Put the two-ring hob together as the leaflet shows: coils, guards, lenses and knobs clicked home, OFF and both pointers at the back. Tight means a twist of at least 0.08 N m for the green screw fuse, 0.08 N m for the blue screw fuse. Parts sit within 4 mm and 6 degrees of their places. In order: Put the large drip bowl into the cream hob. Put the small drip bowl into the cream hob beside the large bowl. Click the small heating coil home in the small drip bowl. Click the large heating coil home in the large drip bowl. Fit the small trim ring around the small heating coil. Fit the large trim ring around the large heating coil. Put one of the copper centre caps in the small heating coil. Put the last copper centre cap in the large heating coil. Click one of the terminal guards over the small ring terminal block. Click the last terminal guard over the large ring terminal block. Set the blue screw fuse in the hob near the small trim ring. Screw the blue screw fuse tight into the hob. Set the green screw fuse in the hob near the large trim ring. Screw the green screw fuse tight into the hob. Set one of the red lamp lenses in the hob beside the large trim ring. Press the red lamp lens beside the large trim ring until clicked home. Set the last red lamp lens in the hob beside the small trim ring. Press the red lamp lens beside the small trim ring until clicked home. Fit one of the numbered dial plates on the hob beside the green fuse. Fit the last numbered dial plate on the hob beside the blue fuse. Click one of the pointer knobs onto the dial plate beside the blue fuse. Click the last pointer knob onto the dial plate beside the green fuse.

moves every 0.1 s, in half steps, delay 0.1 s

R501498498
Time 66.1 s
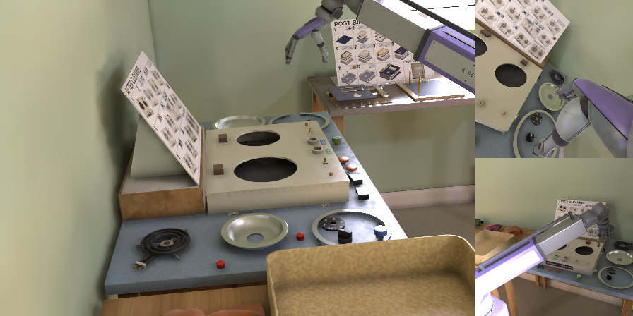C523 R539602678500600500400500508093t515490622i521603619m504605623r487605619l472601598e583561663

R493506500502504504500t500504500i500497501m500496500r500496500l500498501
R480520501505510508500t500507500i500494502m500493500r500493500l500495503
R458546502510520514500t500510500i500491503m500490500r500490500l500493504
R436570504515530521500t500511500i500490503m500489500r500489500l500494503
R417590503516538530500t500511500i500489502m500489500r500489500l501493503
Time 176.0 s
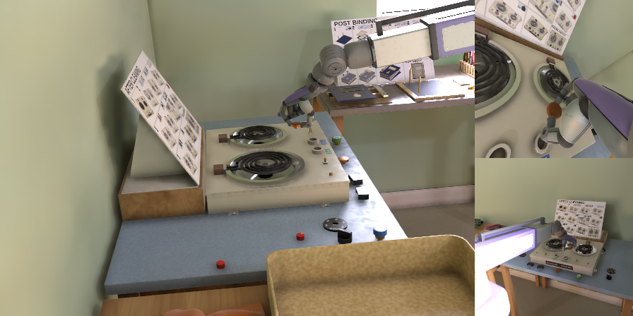C523 R522637624501600499416501554009t518527604i518568606m507533570r492528564l483531556e575583609

R403496566501468503500
R408500562499470502500
R422510550499476502500
R440522537500482500500
R467528522502490501500
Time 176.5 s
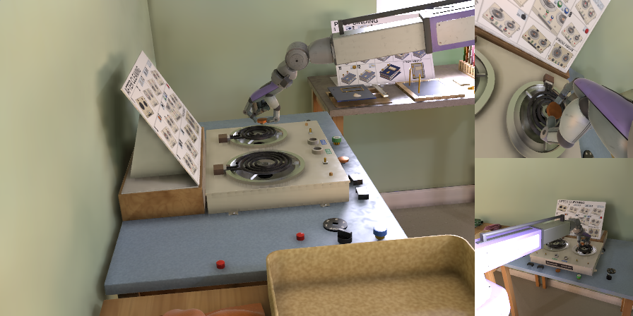C523 R501637637501600499406501534009t518527604i518568606m507533570r492528564l483531556e553583627

R486524510
R502514501499498502500
hold
hold
hold
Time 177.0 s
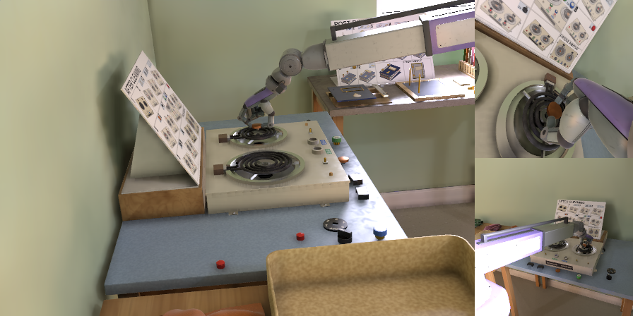C523 R497643640500600499404501529009t518527604i518568606m507533570r492528564l483531556e549588631

R503504502501500503500
R505510503
R505514503501500503500
R503512502
hold
R502502501
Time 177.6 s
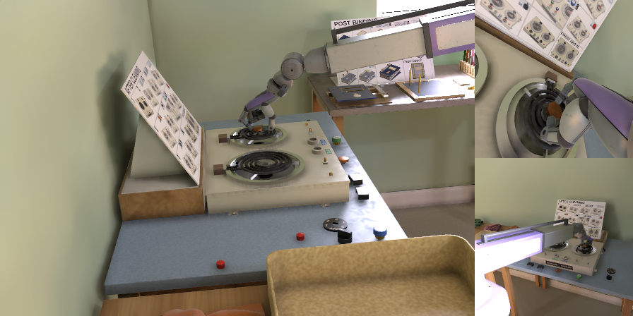C523 R497645640499600500404499529009t518527604i518568606m507533570r492528564l483531556e550591631

Rt499504499r500501498l501500501
hold
hold
R502498501t500502499i500497499r500500499
Rt501500500i500500501r500499500l499500500
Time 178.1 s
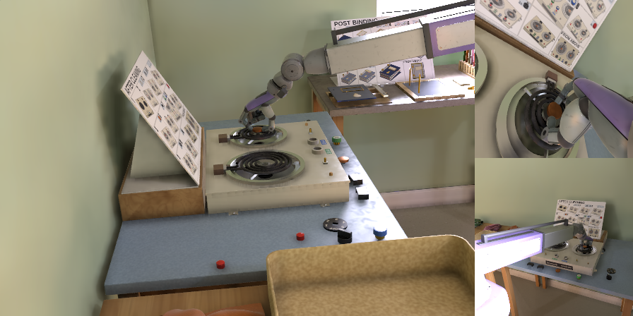C523 R497646640498600500404499529009t517527604i518568605m507533570r492529564l483531556e550591631

R502496501t501499500i500501500
R502494501i500501500
R502484501t500499499i500501499l501500500
R503472499t500498500i500501500l501500500
R503462499497500501500t499495501i500504500
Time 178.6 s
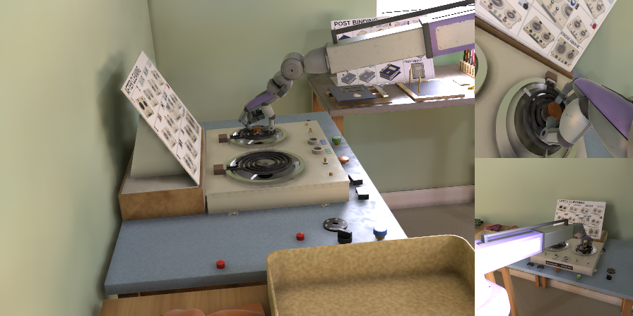C523 R497644640499600500404499529011t518525604i518570606m507533570r492528564l482531556e550590631

R502460501
R502472501t499498500m500501507r500500503l500500502
Ri499501500m500501511r499502507l500500508
Rm500502511r499501507l500501511
Rm499502510l499501507
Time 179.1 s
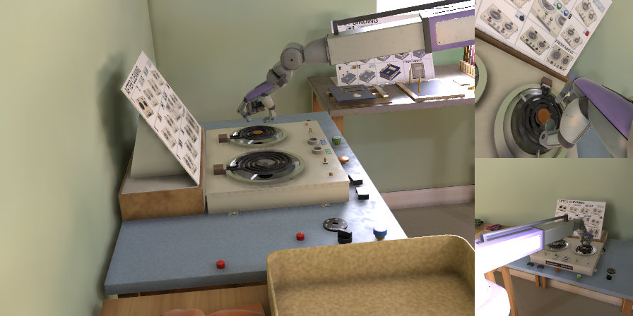C523 R497638640499600499404499529017t517521605i518574606m507533573r492528565l483531557e550584632

Rm499502506r500502505l500500503
R502496501m499502505r500502505l500501502
Rl500501503
R503494502r500501503l500501506
Ri500500499
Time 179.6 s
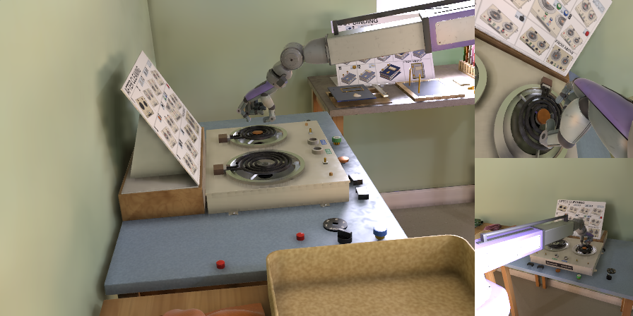C523 R497638640499600499404499529018t517522604i517574606m506536586r492531576l482532566e550584632

hold
hold
R519500493500508500500t500498501i500502500
R539504485501520498500
R573508469501536498500
R597512458501548498500
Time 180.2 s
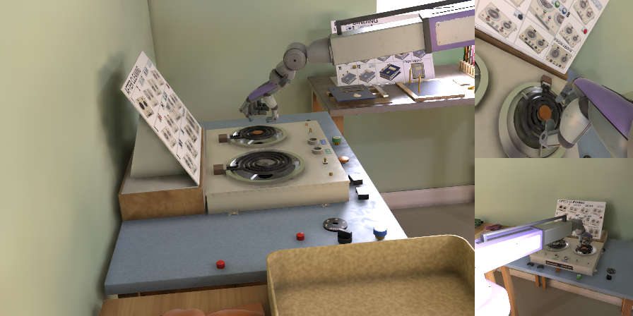C523 R500638639499600499406499534021t517521605i517576605m506536587r492531578l482532570e553584629

R615514451500556500500
R622516448501560498500
R626516446501562498500
R623520446499562497500
R622522448499562497500
